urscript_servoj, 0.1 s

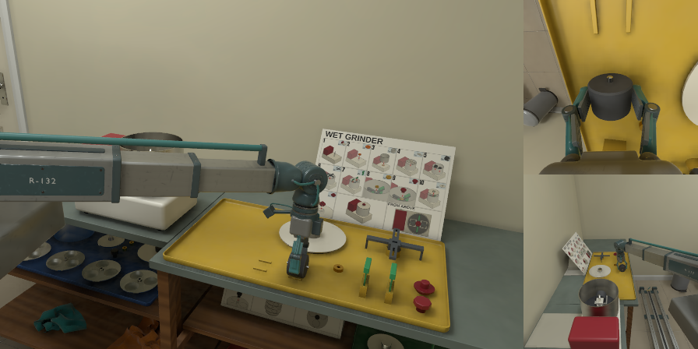R joints -27 84 139 157 -6 -89 -141, 714 310 39, -3 -13 -99, 21 97 -13, 59. Torso joints 637. Base. Camera 722 -640 654, -11 92 -37, 99 14 5
servoj([-0.4678, 1.4626, 0.139, 0.157, -0.0983, -1.5489, -2.4568])
rq_move(99)
set_torso([0.637])
set_base([0.000, 0.000, 0.0000])

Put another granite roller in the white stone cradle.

servoj([-0.4678, 1.4720, 0.139, 0.156, -0.0982, -1.5575, -2.4577])
rq_move(125)
